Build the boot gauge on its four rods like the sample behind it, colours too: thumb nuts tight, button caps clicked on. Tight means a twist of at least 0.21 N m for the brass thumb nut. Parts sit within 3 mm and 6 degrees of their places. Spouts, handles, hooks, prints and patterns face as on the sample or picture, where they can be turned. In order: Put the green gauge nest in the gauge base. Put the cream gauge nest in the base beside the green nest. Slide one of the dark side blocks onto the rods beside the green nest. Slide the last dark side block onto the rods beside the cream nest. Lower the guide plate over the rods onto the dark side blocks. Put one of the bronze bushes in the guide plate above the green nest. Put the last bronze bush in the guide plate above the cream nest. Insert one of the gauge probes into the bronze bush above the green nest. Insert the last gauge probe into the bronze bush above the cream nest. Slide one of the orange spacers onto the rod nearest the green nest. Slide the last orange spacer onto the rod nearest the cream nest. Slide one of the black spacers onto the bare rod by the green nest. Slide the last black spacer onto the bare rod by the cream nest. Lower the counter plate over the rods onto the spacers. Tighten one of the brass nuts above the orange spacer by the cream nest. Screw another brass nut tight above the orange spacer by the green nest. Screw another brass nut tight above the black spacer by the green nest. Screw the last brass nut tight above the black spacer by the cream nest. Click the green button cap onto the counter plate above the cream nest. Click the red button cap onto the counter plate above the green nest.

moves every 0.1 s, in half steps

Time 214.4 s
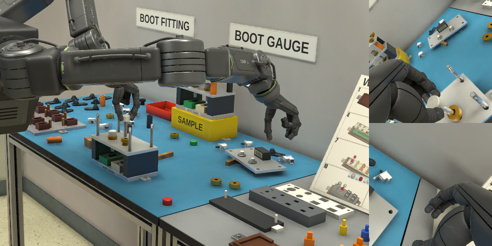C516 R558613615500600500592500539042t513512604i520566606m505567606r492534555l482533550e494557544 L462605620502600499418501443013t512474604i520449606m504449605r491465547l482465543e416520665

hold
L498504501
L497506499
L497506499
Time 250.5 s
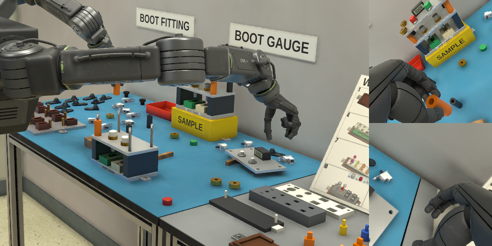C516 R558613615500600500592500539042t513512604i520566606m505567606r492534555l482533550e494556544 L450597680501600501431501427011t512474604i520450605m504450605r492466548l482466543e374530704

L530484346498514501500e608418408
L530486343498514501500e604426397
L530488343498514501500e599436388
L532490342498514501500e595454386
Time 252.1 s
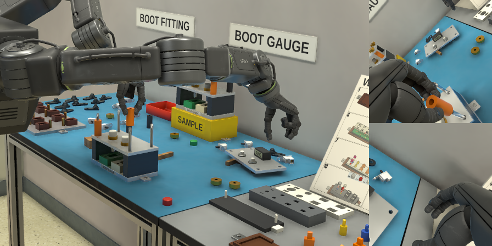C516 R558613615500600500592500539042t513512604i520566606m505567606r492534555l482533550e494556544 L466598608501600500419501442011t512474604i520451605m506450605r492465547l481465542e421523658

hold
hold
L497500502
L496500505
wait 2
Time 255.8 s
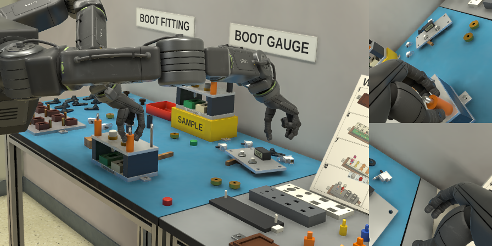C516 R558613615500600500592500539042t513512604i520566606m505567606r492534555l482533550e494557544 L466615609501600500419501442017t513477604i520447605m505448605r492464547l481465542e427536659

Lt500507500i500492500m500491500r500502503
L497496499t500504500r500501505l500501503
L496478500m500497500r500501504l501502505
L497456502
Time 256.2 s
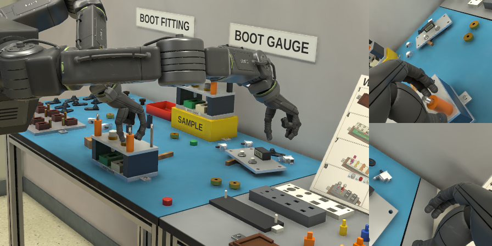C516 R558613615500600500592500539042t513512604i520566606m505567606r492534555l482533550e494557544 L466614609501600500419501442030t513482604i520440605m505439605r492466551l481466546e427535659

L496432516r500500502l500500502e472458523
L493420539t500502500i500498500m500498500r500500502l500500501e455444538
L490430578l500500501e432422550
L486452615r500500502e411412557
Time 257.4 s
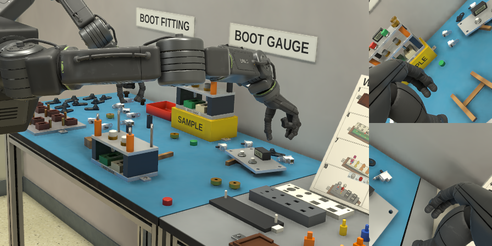C516 R558613615500600500592500539042t513512604i520566606m505567606r492534555l482533550e494557544 L461604663500600500418500443034t513484604i520438605m505437605r492466555l482467550e391524694

L482550647500500500500e414612595
L482560643e418614578
L484574630e436604556
L484582611e447594540
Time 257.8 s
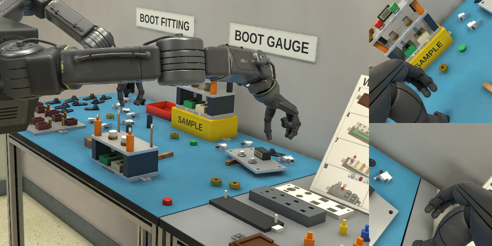C516 R558613615500600500592500539042t513512604i520566606m505567606r492534555l482533550e494556544 L459613687500600499418499443034t513484604i520438605m505437605r492466556l482467550e377542708

L490578578e475578524
L492566546e489554513
L497542518
hold
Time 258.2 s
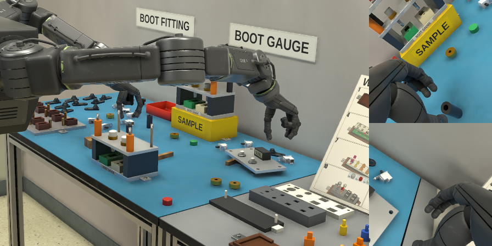C516 R558613615500600500592500539042t513512604i520566606m505567606r492534555l482533550e494557544 L457624697500600499418499443034t513484604i520438605m505437605r492466556l482467550e373552712

hold
L499500498
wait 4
L499498498
L501498497
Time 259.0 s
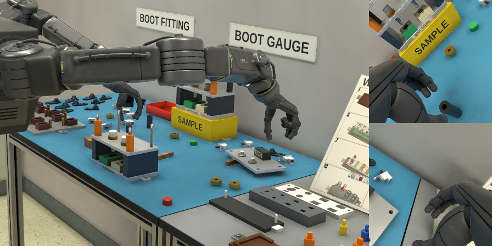C516 R558613615500600500592500539042t513512604i520566606m505567606r492534555l482533550e494557544 L457626697500600500418500443034t513484604i520438605m505437605r492466556l482467550e373553712

hold
L499498498
hold
hold
L497510499500498500500
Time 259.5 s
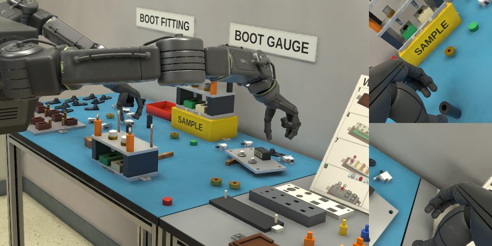C516 R558613615500600500592500539042t513512604i520566606m505567606r492534555l482533550e494557544 L458626697500600500418500443034t513484604i520438605m505437605r492466556l482467550e373553712

L499522498
L499534498
L499536498t500497500i500503500m500503500
L497530499t500495500i500505500m500505500
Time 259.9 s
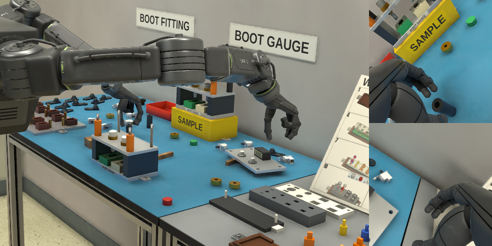C516 R558613615500600500592500539042t513512604i520566606m505567606r492534555l482533550e494557544 L458631697500600500418500442031t513483604i520439605m505439605r492466556l482467550e375555712

L497522499m500505500
Lt500496500i500505500m500505500
Lt500496500i500505500m500505500
Lt500496500i500505500m500505500
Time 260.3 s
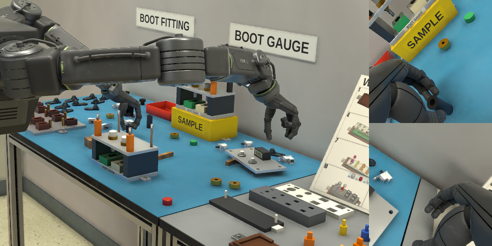C516 R558613615500600500592500539042t513512604i520566606m505567606r492534555l482533550e494557544 L458633697500600500418500442019t513478604i520445605m505445605r492466556l482467550e375557712

Lt500496500i500505500m500505500
Lt500496500i500505500m500505500
Lt500496500i500505500m500505500
Lt500499500i500501500m500501500
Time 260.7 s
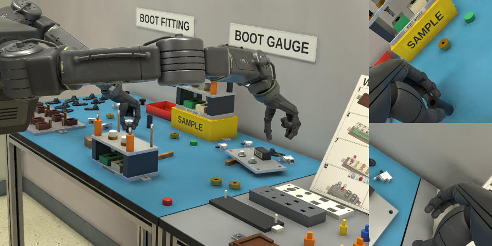C516 R558613615500600500592500539042t513512604i520566606m505567606r492534555l482533550e494557544 L458633697500600500418500442014t513476605i520450606m506450606r492466556l482467550e375557712

Lt500492498i499503499m500503498r500500499
L499496498t501485495i499506497m499506496r500500497l500500498
L499492498t502481493i498508497m499508496
L499480498
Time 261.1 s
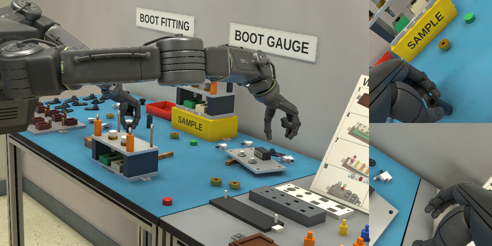C516 R558613615500600500592500539042t513512604i520566606m505567606r492534555l482533550e494557544 L458633697500600500418500442011t513474604i520450605m505450605r492466553l482467548e375557712

L497466495i498509497m500509496r500500498l500500498
L496446474i499510496r500500498
L494426450t501484494r500500498l501500498e507460491
L494410422e517446485
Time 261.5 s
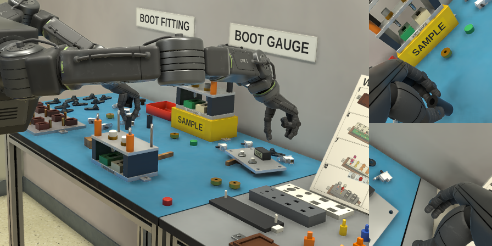C516 R558613615500600500592500539042t513512604i520566606m505567606r492534555l482533550e494557544 L457626694500600500418500442011t513474604i520450605m505450605r492466551l482467546e375553712

L493402402t501483494i498509497r500500498l500499498
L492400388
L493400381e548420463
L491404375r500499498l500499498e556400446
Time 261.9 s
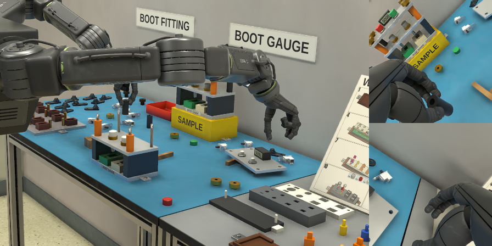C516 R558613615500600500592500539042t513512604i520566606m505567606r492534555l482533550e494557544 L457607675500600500418500442011t513474604i520450605m505450605r492466549l482466544e379543708

L489410372e558384429
L489426372e558382413
L489446379e555392405
L492480407r499499499e548420416
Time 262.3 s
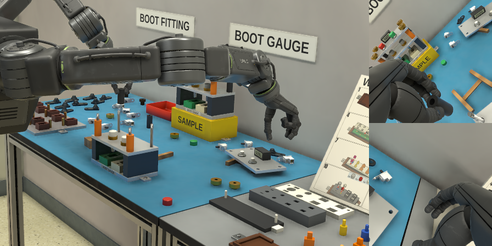C516 R558613615500600500592500539042t513512604i520566606m505567606r492534555l482533550e494557544 L455596654500600500418500442011t513474604i520450605m505450605r492465548l482465543e389524695

L493508441e540458442
L495518473
hold
L497504499500500500500
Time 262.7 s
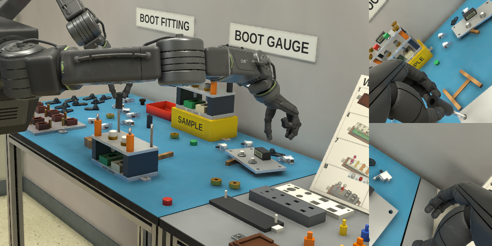C516 R558613615500600500592500539042t513512604i520566606m505567606r492534555l482533550e494557544 L455598649500600500418500442011t513474604i520450605m505450605r491465547l482465543e394518688

hold
L497500499
hold
L497500499499500498500
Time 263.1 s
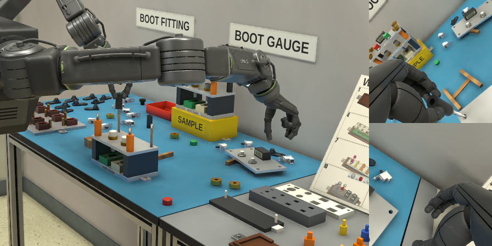C516 R558613615500600500592500539042t513512604i520566606m505567606r492534555l482533550e494556544 L455598649500600500418500442011t513474604i520450605m505450605r491465547l482465543e394518688

L496502500499500494500
L494502501500500493500
L494504501
L496506500
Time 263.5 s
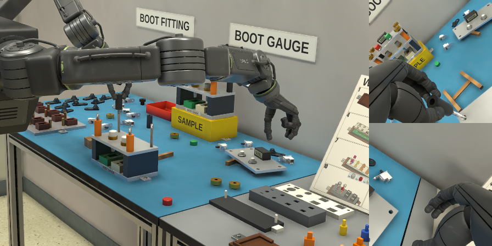C516 R558613615500600500592500539042t513512604i520566606m505567606r492534555l482533550e494557544 L455599649503600500418503442011t513474604i520450605m505450605r491465547l482465543e394518688

L497508499
L498510501
L498510501
L497512499
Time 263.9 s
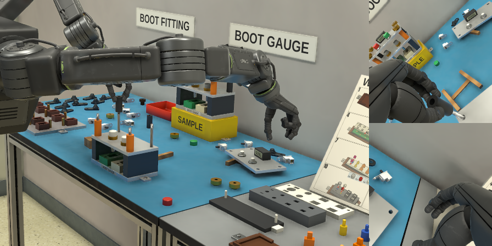C516 R558613615500600500592500539042t513512604i520566606m505567606r492534555l482533550e494557544 L455600649503600500418503442011t513474604i520450605m505450605r491465547l482465543e395519688

L497512499
L497512499
L498512501
L497510499
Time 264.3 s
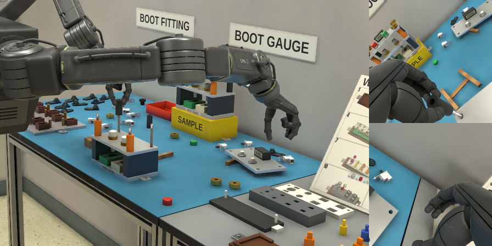C516 R558613615500600500592500539042t513512604i520566606m505567606r492534555l482533550e494557544 L455603649503600500418503442011t513474604i520450605m505450605r491465547l482465543e396521688

hold
hold
hold
hold
L498506501
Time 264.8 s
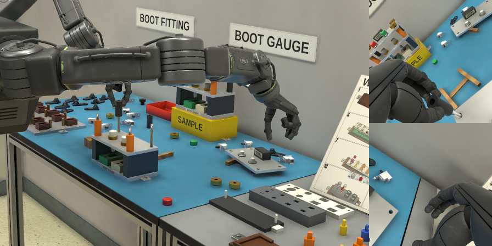C516 R558613615500600500592500539042t513512604i520566606m505567606r492534555l482533550e494556544 L455603649503600500418503442011t513474604i520450605m505450605r491465547l482465543e396521688

L498516501
L498528501
L496538500
L496542500
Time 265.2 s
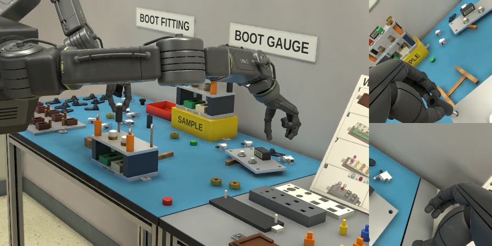C516 R558613615500600500592500539042t513512604i520566606m505567606r492534555l482533550e494557544 L455608649503600500418503442011t513474604i520450605m505450605r491465547l482465543e399523689

L496540500499500498500e522522498
L497532499
L497524499t501487496i498507498m500506498r500499500
L497516499t500495499i499502499m500502499r500499500
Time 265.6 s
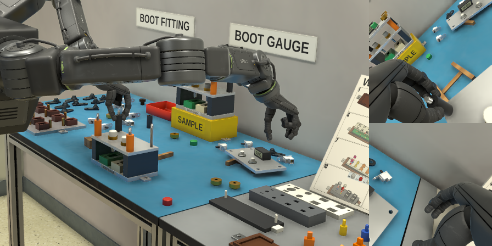C516 R558613615500600500592500539042t513512604i520566606m505567606r492534555l482533550e494557544 L455614649503600500418503442011t513474604i520450605m506450605r491464547l482465543e402526689

L498510501t500501500i500499500m500499500r500501500
L498506501t500501500r500501500
Lt500502500i500498500m500498500
Lt500502500i500498500m500498500
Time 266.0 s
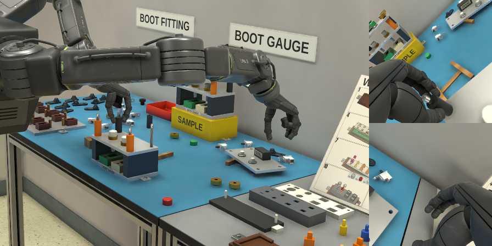C516 R558613615500600500592500539042t513512604i520566606m505567606r492534555l482533550e494557544 L455615649504600500418503442016t513476604i520448605m506448605r492465547l482465543e403528689

Lt500505500i500493500m500493500r500500501l500501501
Lt500506500i500492500m500492500r500502502
L497494499t500504500r500501505l500501503
L497478499r500500504
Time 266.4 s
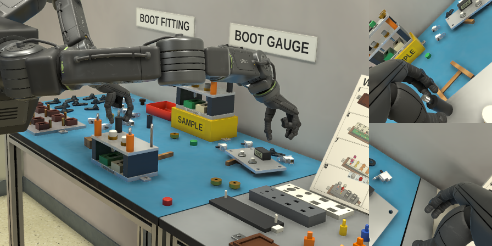C516 R558613615500600500592500539042t513512604i520566606m505567606r492534555l482533550e494557544 L455614649503600500418503442029t513482604i520440605m506440605r492467550l482466545e403528689

L497456502r500500503l501501505
L500436516r500499503
L505428536t500502500i500498500m500498500l500501503
L514446575r500500502e429484533
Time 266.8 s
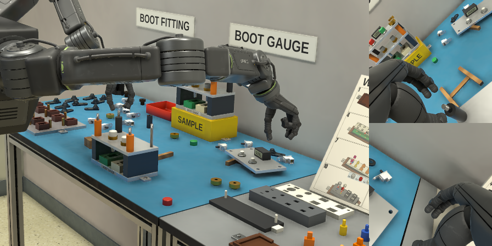C516 R558613615500600500592500539042t513512604i520566606m505567606r492534555l482533550e494557544 L455605652504600500418503442031t513483604i520439605m506439605r492466554l482467549e396523690

L523472610501500502500l500500501e427510550
L527500637r500500501e431550568
L529520648r500500501e437586579
L528532650501500502500e443594573
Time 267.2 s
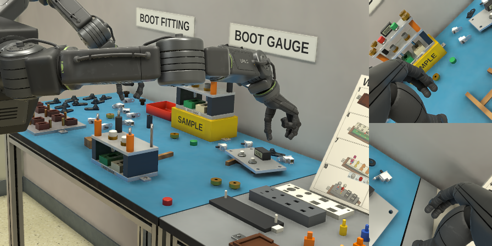C516 R558613615500600500592500539042t513512604i520566606m505567606r492534555l482533550e494557544 L460604671502600500418502442033t513483604i520438605m506438605r492466555l482467550e385528700

L528540650e453592558
L527544649
L528548646e474570531
L528550646501500502500e488568523
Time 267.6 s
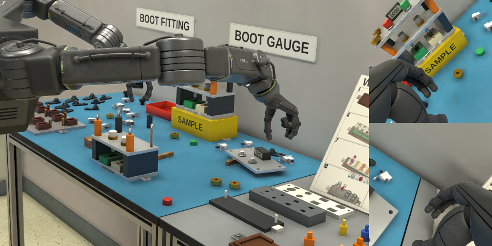C516 R558613615500600500592500539042t513512604i520566606m505567606r492534555l482533550e494557544 L466612698501600500418501443033t513484604i520438605m506438605r492466555l482467550e378542708

L527554644e505562516
L527558640
L525558629
L519554600
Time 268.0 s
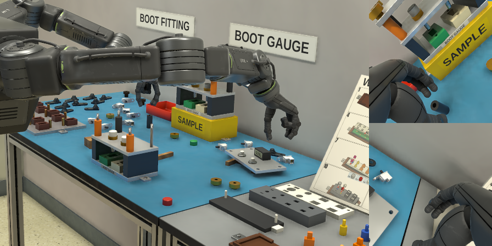C516 R558613615500600500592500539042t513512604i520566606m505567606r492534555l482533550e494556544 L470620719500600499418499443033t513484604i520438605m506438605r492466555l482467550e378551710

L515544568
L507530535
L504514514
hold
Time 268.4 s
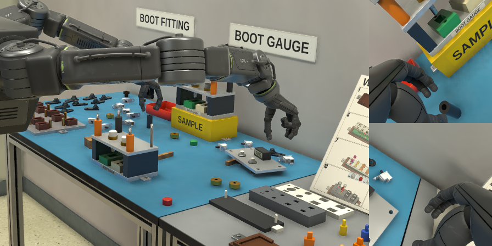C516 R558613615500600500592500539042t513512604i520566606m505567606r492534555l482533550e494556543 L472626728500600500418500443033t513484604i520438605m506438605r492466555l482467550e381555710

hold
hold
L499510498
L500522496501500502500
L500532496
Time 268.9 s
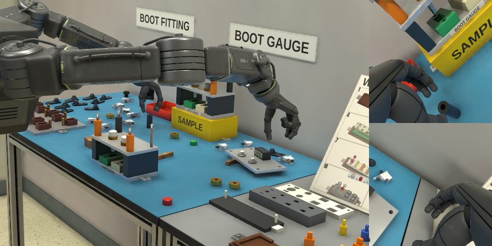C516 R558613615500600500592500539042t513512604i520566606m505567606r492534555l482533550e494556544 L472628728500600500418500443033t513484604i520438605m506438605r492466555l482467550e381556710

L501534497t500498500i500503500m500503500
L499528498t500495500i500505500m500505500
L499522498i500505500m500505500e510508497
Lt500496500i500505500m500505500e510502497
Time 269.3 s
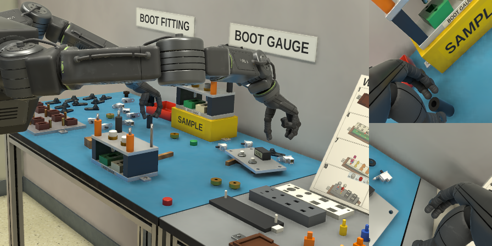C516 R558613615500600500592500539042t513512604i520566606m505567606r492534555l482533550e494556544 L472633728500600500418500443025t513480604i520442605m506442605r492466555l482467550e383559710

Lt500496500i500505500m500505500
L497500499i500505500m500505500
Lt500496500i500506500m500506500
Lt500496500i500506500m500506500
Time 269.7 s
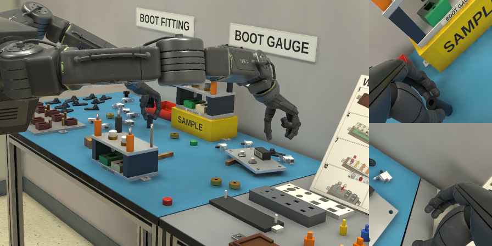C516 R558613615500600500592500539042t513512604i520566606m505567606r492534555l482533550e494557543 L472634728500600500418500443016t513476604i520448606m506448606r492466555l482467550e384558710

Lt500501500i500506500m500501500
hold
Lt500492498i499503499m499505498
L497496499t501484496i498504498m499508497r500500497l500500498
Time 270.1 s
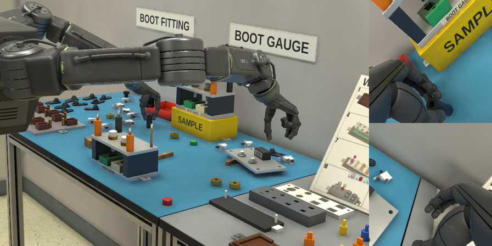C516 R558613615500600500592500539042t513512604i520566606m505567606r492534555l482533550e494557543 L472633728500600500418500443014t513478605i521452606m506449606r492466555l482467550e384558710

L499490498t501487497i499503498m499506498l501500498
L498478497t501487496i499504498m500507497
L498464489i499505498r500500498l501499498
L500446468r500500498
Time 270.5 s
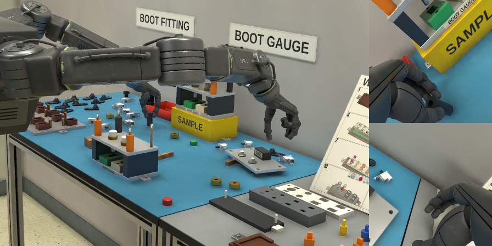C516 R558613615500600500592500539042t513512604i520566606m505567606r492534555l482533550e494557543 L472632727500600500418500443011t513475604i520452605m505449606r492466553l483467548e383557710

L503432438r500500498l500500498
L506424404r500500498l500500498e502454492
L507424378t500487496m499508496r500500498e509450488
L507430361500500500500t500485496i499506498m499509496r500500498l500500498e522450482
